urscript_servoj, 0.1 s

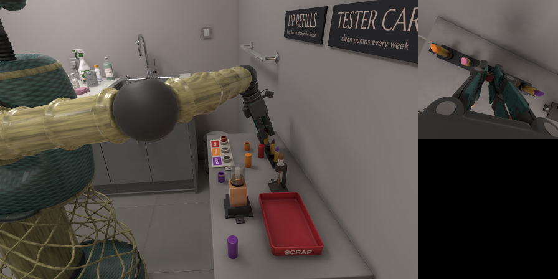R joints 102 13 80 86 -98 -72 -120, 851 158 79, 37 9 -92, 26 -97 1, 14. Torso joints 547. Camera 734 -711 473, -11 89 -44, 99 9 -5
servoj([1.7768, 0.2269, 1.4034, 1.4926, -1.7033, -1.2647, -2.0996])
rq_move(223)
set_torso([0.547])

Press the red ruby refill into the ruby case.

servoj([1.8039, 0.2336, 1.4128, 1.5803, -1.6978, -1.2848, -2.0392])
rq_move(255)
